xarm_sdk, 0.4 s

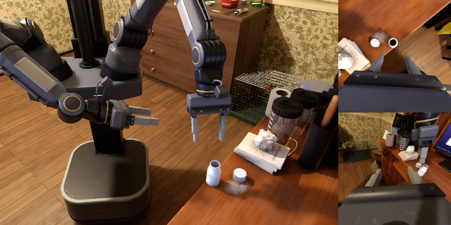R 451 262 134, -17 94 -31, 94 25 24, 74. L 547 419 124, 33 1 -94, 3 -100 -1, 62. Camera 1076 260 591, -81 7 -58, 9 100 0
right.set_servo_cartesian([451.2, 262.2, 133.9, 141.6, -67.0, 140.9])
right.set_gripper_position(572)
left.set_servo_cartesian([546.6, 418.9, 123.8, -179.6, -19.2, 1.4])
left.set_gripper_position(479)

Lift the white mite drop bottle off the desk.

right.set_servo_cartesian([458.2, 312.1, 105.2, 123.1, -87.7, 143.6])
right.set_gripper_position(541)
left.set_servo_cartesian([574.6, 429.2, 106.7, -179.6, -22.1, 1.9])
